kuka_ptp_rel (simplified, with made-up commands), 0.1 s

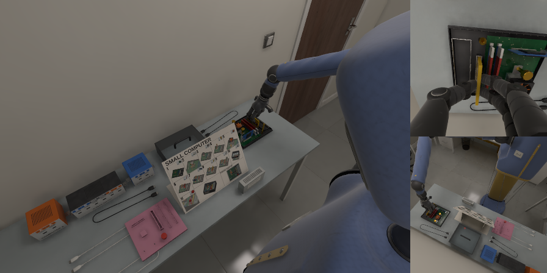R joints 90 70 -122 84 -46 1 20, 743 -702 85, 22 2 -97, 6 100 4, 1, tips 0 -13 176, 15 11 178, -15 11 177. Torso joints 853. Base. Camera 135 196 1065, 52 -42 -74, -65 -76 -3

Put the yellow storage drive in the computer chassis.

PTP_REL {A1 -0.20, A2 -0.08, A3 0.02, A4 -0.12, A5 0.17, A6 0.01, A7 -0.01}
GRIP(0.0)
